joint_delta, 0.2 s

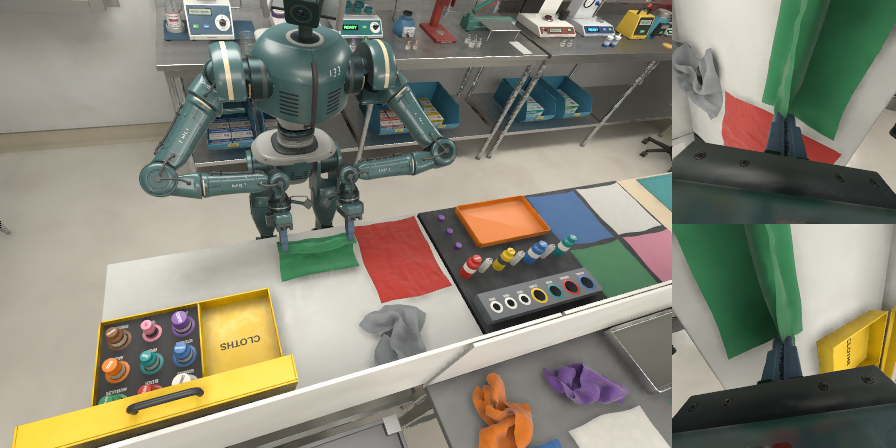R joints 51 42 -96 128 15 -86 4, 361 -124 69, 53 -1 -85, 85 -1 53, 2. L joints 57 34 -101 124 19 -87 8, 368 90 68, 52 0 -85, -85 1 -52, 2. Torso joints 489. Base. Camera 961 -267 961, -57 28 -77, 30 94 13

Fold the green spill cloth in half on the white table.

R493500495498488502504499 L493499493498484500505498 B500500500
